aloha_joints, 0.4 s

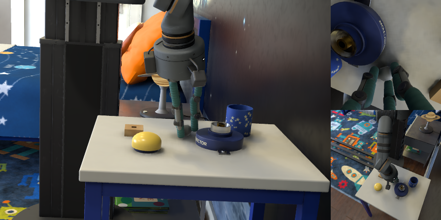R joints -35 14 77 71 5 56 109, 512 295 23, -30 16 -94, 83 -44 -34, 26. Torso joints 809. Camera 1524 187 308, -97 6 -24, 5 100 7
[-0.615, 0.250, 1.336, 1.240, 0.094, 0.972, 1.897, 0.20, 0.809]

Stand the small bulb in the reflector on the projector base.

[-0.605, 0.243, 1.294, 1.255, 0.116, 0.998, 1.804, 0.15, 0.809]
